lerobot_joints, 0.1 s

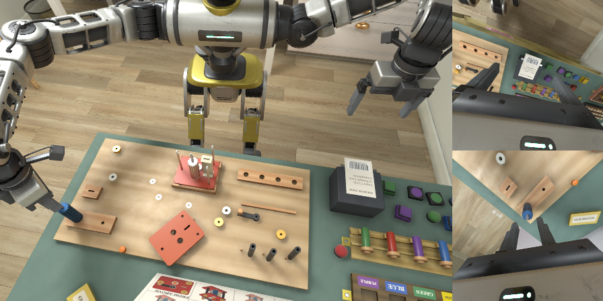R joints 109 44 -111 62 -75 90 -125, 550 -360 160, 0 0 -100, 64 77 0, 38. L joints 3 118 15 110 123 -95 25, 329 379 271, 0 0 -100, 0 100 0, 110. Torso joints 342. Base. Camera 758 60 742, -53 -4 -84, -7 100 0
{"right_j1.pos": 109.3, "right_j2.pos": 44.1, "right_j3.pos": -111.2, "right_j4.pos": 61.7, "right_j5.pos": -74.5, "right_j6.pos": 89.9, "right_j7.pos": -124.9, "right_grip.pos": 34, "left_j1.pos": 2.8, "left_j2.pos": 118.2, "left_j3.pos": 14.9, "left_j4.pos": 109.8, "left_j5.pos": 122.6, "left_j6.pos": -95.5, "left_j7.pos": 24.6, "left_grip.pos": 100, "t1.pos": 341.9, "forward.pos": 0.0, "left.pos": 0.0, "turn_left.pos": 0.0}

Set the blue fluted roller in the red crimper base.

{"right_j1.pos": 108.5, "right_j2.pos": 44.3, "right_j3.pos": -111.3, "right_j4.pos": 62.2, "right_j5.pos": -74.8, "right_j6.pos": 89.0, "right_j7.pos": -124.6, "right_grip.pos": 15, "left_j1.pos": 2.7, "left_j2.pos": 118.3, "left_j3.pos": 14.9, "left_j4.pos": 109.8, "left_j5.pos": 122.6, "left_j6.pos": -95.5, "left_j7.pos": 24.6, "left_grip.pos": 100, "t1.pos": 341.9, "forward.pos": -0.1, "left.pos": 0.0, "turn_left.pos": 0.0}
